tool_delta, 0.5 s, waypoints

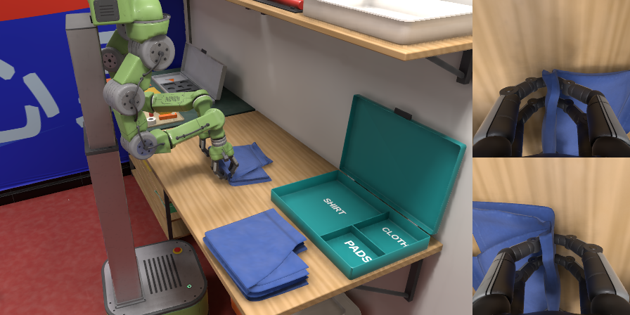R -51 899 1482, 15 99 5, -94 16 -31, 3, tips 18 -11 144, 18 9 142, -18 9 142, -18 -10 144. L -113 900 1670, 16 99 5, 94 -16 31, 3, tips 18 10 143, 18 -9 143, -18 -10 143, -18 9 143. Base. Camera 920, -1 48 87, 100 1 0

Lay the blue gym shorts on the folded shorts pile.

R500415326521500500497t500527484i500463475m500464476r500540472 L500585324479500500497t500474483i500537475m500538473r500462474 B500500500
